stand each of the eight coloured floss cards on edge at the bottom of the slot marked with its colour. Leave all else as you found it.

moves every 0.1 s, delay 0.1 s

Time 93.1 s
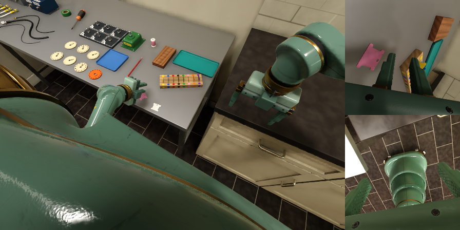C562 R562599305500600500585500447110e611524255 L468641365540561569530420552024e429607256

L500500499500500500500e460483517
Le466484517
hold
hold
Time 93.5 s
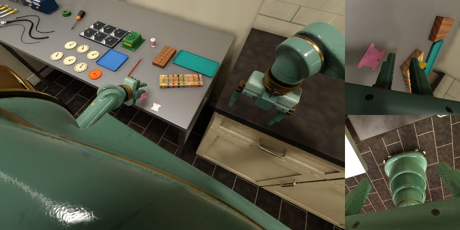C562 R562599305500600500585500447110e611524255 L468642364540560569530420552024e413601262

hold
hold
L499505498
L499512497
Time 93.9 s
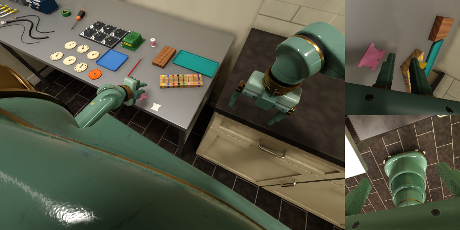C562 R562599305500600500585500447110e611524255 L468641364540560569530420552024e412600263

L500513497
L501509498
L498505495
L496504488500499500500
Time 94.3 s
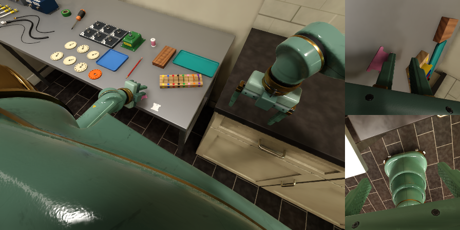C562 R562599305500600500585500447110e611524255 L468645364540560569530420552023e413601262

L492503478499498500500
L489503471499497501500
L488502472499497501500
L491502478499497501500
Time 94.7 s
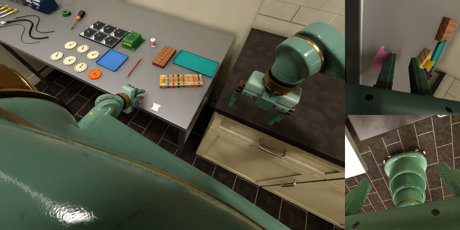C562 R562599305500600500585500447110e611524255 L465645356539559571528419552023e412599253

L495502488
hold
hold
L499502499499500500500
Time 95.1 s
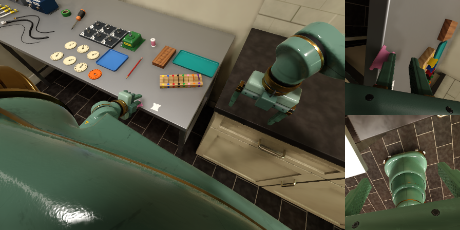C562 R562599305500600500585500447110e611524255 L463645350536559572527420553023e413598247

hold
hold
L498502497
L498502496
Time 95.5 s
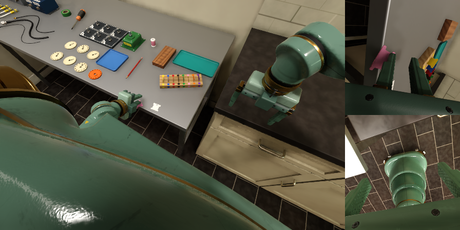C562 R562599305500600500585500447110e611524255 L463645351537559572527419553023e413598247

L498497497
L497492496500500500500
L493490488506500497500
L488493477513500493500
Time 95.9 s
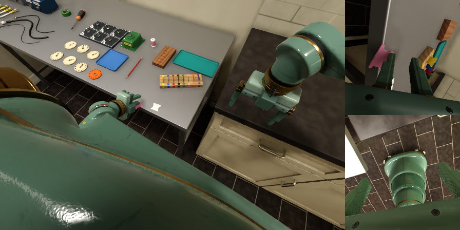C562 R562599305500600500585500447110e611524255 L462643349537559572527419552024e412597245

L486498473517500491500
L487502477518501491500
L491509484517501491500
L494514489515500492500
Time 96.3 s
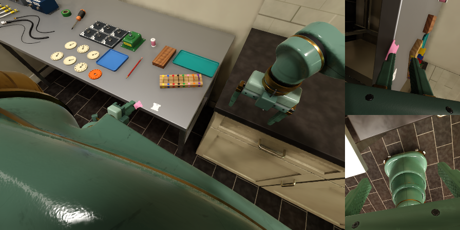C561 R562598305500600500585500447110e611524256 L457643340543539582518408535024e407590236

L498515495512500494500
L501512501510501495500
L505507510
L508502516
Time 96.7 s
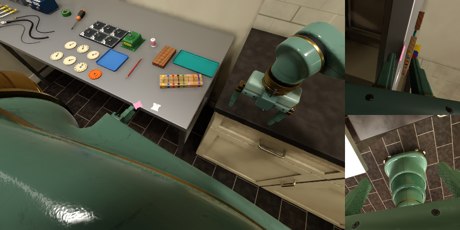C562 R562598305500600500585500447110e611524255 L456648338546519587509402517024e406591240

L507499513
L504498507
hold
hold
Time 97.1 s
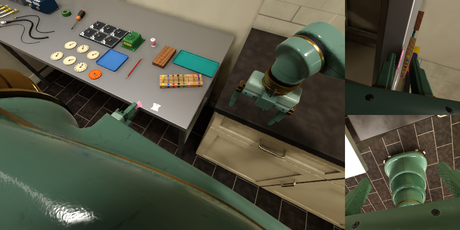C562 R562599305500600500585500447110e611524255 L459649342547518587508402516024e408594244

hold
L500499500
L500498499501499500476
hold
L500499499500500500500
